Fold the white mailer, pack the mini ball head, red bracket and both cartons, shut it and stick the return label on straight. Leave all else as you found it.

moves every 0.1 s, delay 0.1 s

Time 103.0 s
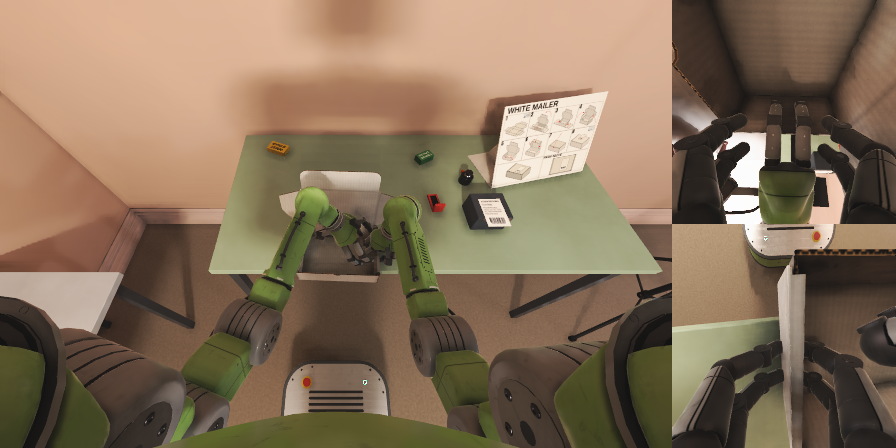C557 R530696347488599501401488506003t518494643i518513643m482513643r482495643e543629269 L521679346560580496506500600082t519549647i518451647m482451647r482550647e457628276 E500557

L512506500500500498500
hold
hold
hold
hold
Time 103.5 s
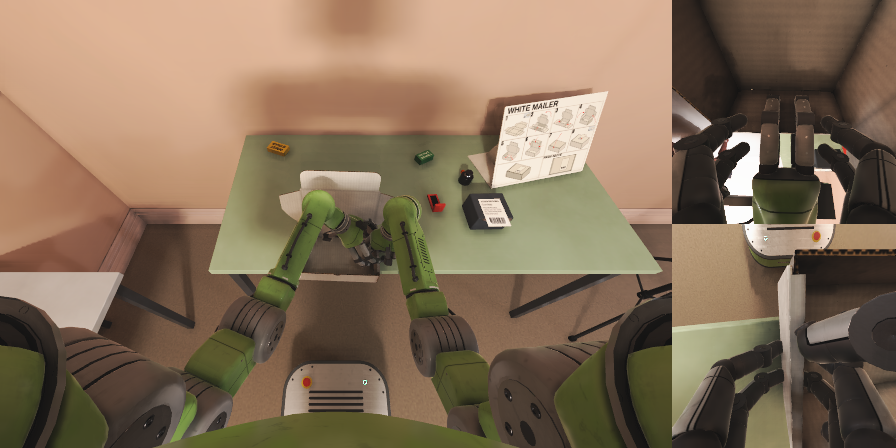C557 R530696347488599501401488506003t518494643i518513643m482513643r482495643e543629269 L524681346561579496506500600082t519549647i518451647m482451647r482550647e457628277 E500557

hold
hold
L499500500
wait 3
Rt500519489i500473487m500471485r500530480
Rt500513493i500481493m500479491r500523487
Rt500507497i500490498m500488496r500515493
Rt500504498i500495499m500492498r500510495
Rt500502499i500498500m500495499r500507497
Rt500501500i500500501m500497500r500505498
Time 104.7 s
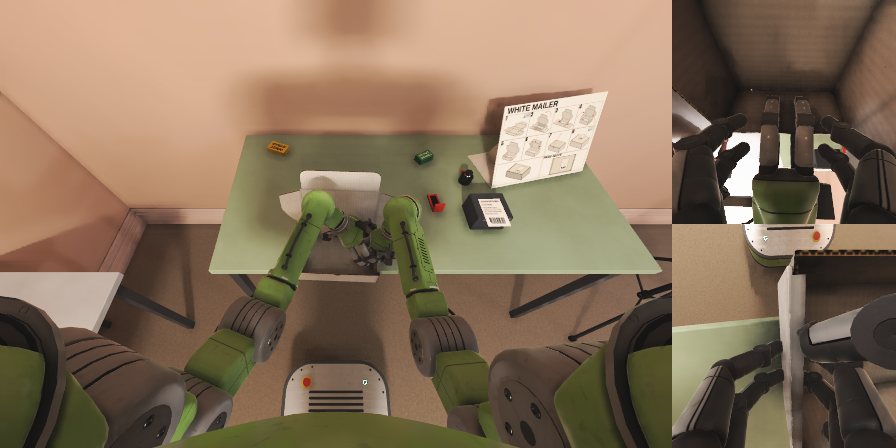C557 R530696347488599501401488506005t518493643i518514644m482514643r482494643e543629269 L523681346561579496506500600082t519549647i518451647m482451647r482550647e457628277 E500557

Rt500500501i500501501m500499500r500503499 L500499500
Rt500499501i500501501m500499500r500502500
Rt500498500i500501500m499500500r500500501
Rt500499500i500501500r500499501 L499502499
Rt500498500i500500499 L498507500
